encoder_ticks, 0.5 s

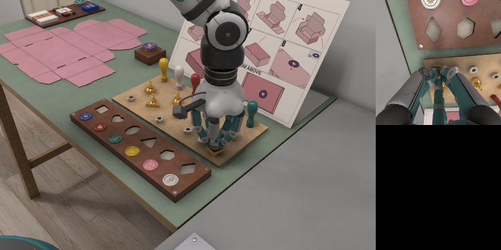R joints 28 56 80 0 44 -73, 611 -289 39, 0 0 -100, 70 71 0, 2, tips 0 -8 147, 8 -2 148, 5 7 147, -6 9 147, -8 -1 147. Torso joints 725. Camera 248 -753 527, 43 67 -61, 85 -53 1
2365,2684,2963,2051,2545,1214,2,0,-8,147,8,-2,148,5,7,147,-6,9,147,-8,-1,147,725

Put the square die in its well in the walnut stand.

2313,2568,3148,2055,2491,1237,0,0,5,140,-9,3,136,-4,-7,136,4,-6,136,9,3,136,726
